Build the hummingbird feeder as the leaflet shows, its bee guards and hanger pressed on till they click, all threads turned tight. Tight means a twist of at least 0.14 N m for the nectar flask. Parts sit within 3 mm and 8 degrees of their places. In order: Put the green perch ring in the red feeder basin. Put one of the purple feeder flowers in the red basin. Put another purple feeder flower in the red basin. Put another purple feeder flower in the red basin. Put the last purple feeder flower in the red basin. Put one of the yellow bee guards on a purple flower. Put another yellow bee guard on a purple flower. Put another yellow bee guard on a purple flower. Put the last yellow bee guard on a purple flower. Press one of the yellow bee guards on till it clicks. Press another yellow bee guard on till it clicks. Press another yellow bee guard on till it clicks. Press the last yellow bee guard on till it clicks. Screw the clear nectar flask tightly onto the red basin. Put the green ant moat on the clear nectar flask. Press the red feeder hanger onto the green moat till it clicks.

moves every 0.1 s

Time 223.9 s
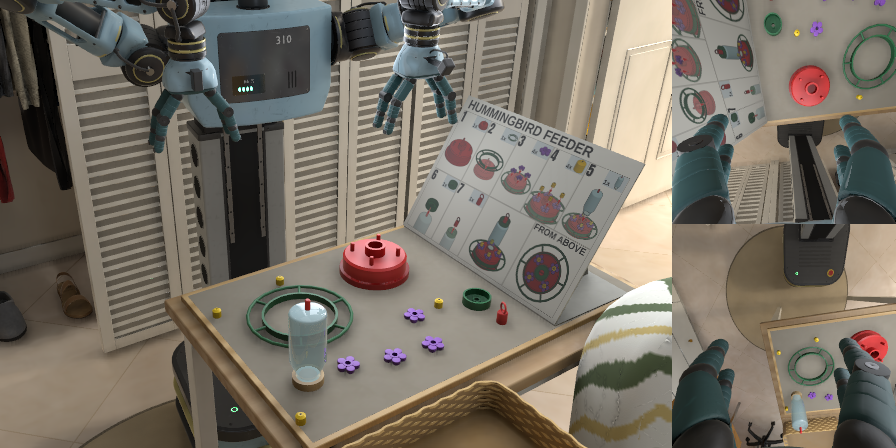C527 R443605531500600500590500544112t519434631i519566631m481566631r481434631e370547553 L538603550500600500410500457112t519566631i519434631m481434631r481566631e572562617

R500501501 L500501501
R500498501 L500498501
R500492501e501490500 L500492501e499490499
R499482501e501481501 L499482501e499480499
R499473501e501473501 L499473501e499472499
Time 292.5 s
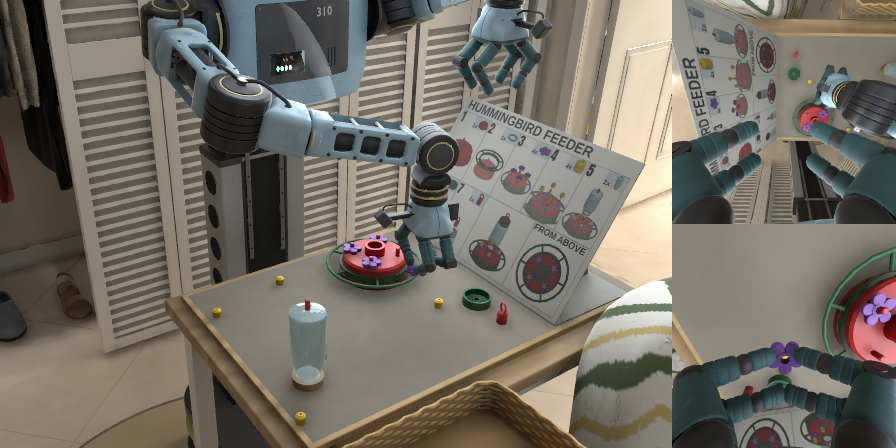C527 R540654508501600499470501595015t519485610i519517611m481506604r481494604e466583494 L566583528500600500417500445045t519531615i519469615m481469615r481531615e591542599

R483502566501525501500
R484507563501523501500
R485511557501521500500t500509494
R488512546501517500500
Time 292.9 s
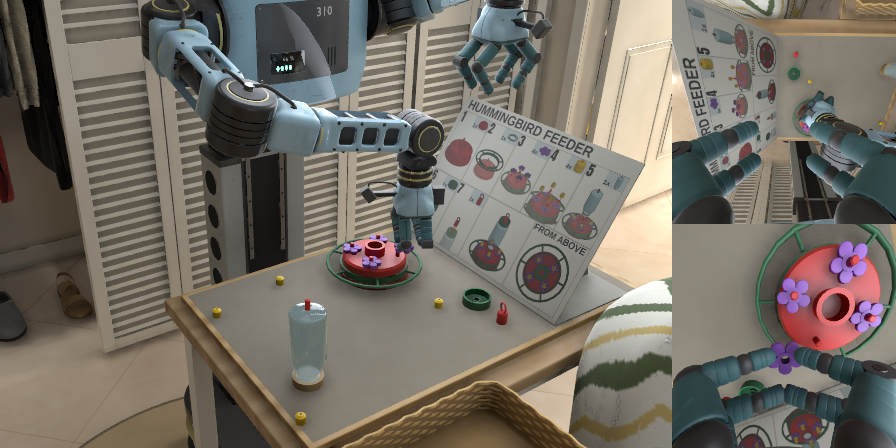C527 R536656527500600499495501600015t519485610i519517611m481506604r481494604e467585496 L566583528500600500417500445045t519531615i519469615m481469615r481531615e591542599

R491511534501513500500
R494509522501509500500
R496506512
Rt500507496i500488492m500501500r500499500
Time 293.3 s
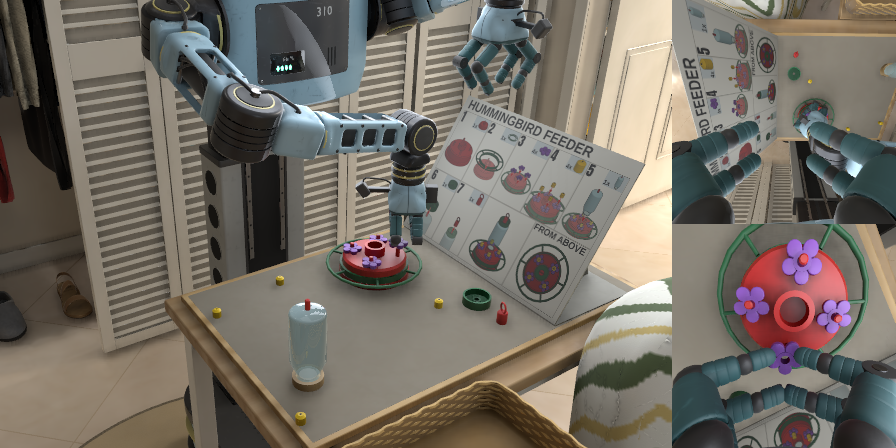C527 R535658534500600500504500600015t519485610i519517611m481506604r481494604e469588498 L566583528500600500417500445045t519531615i519469615m481469615r481531615e591542599

Rt500505497i500491494m500503502r500497502
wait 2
Ri500490493
Rm500500499r500500499
hold
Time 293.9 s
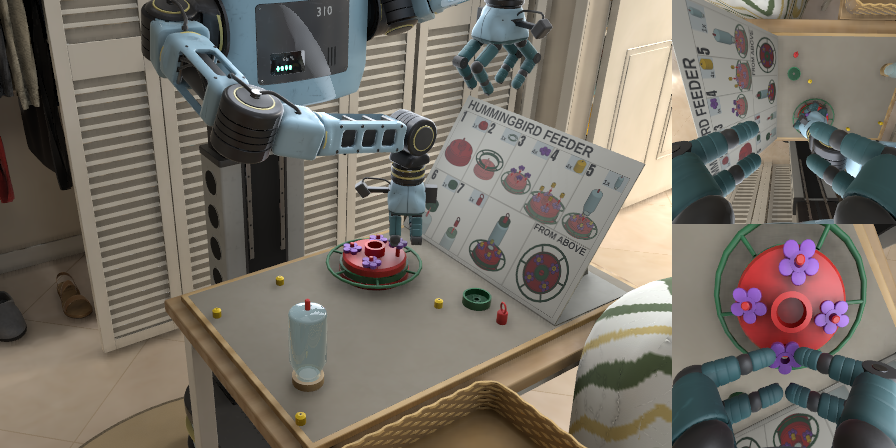C527 R534659534500600500505500600015t519485610i519517611m481509606r481491606e469588498 L566583528500600500417500445045t519531615i519469615m481469615r481531615e591542599

Rt500506497i500489493
Rm500499500r500501500
hold
hold
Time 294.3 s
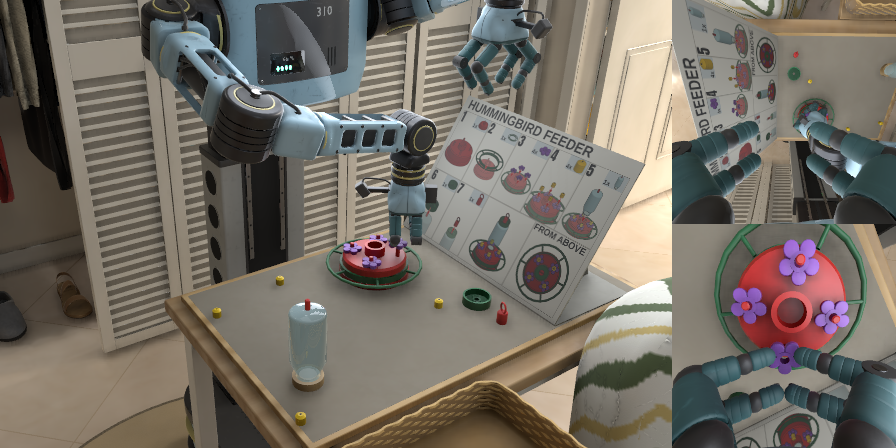C527 R534659534500600500505500600015t519485610i519516611m481508605r481492605e469588498 L566583528500600500417500445045t519531615i519469615m481469615r481531615e591542599

R500501500502500498500
R500502500505500497500
R500504500505500497500
R500505500
